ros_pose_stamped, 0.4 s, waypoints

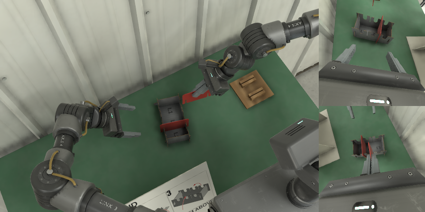R 507 -7 162, 12 63 -77, 98 -19 0, 1. L 539 217 102, -20 -72 -67, -96 27 0, 90. Camera 14 324 1423, 37 -15 -92, -46 -88 -5
right_pose: {position: {x: 0.5066, y: -0.0073, z: 0.1625}, orientation: {x: -0.725, y: -0.599, z: -0.261, w: 0.217}}
right_gripper: {position: 0.0012}
left_pose: {position: {x: 0.5388, y: 0.2168, z: 0.1016}, orientation: {x: 0.553, y: -0.726, z: 0.248, w: 0.325}}
left_gripper: {position: 0.0897}

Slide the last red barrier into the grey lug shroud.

right_pose: {position: {x: 0.5272, y: 0.0782, z: 0.1455}, orientation: {x: -0.746, y: -0.571, z: -0.272, w: 0.207}}
right_gripper: {position: 0.0002}
left_pose: {position: {x: 0.5385, y: 0.2166, z: 0.1014}, orientation: {x: 0.553, y: -0.726, z: 0.248, w: 0.325}}
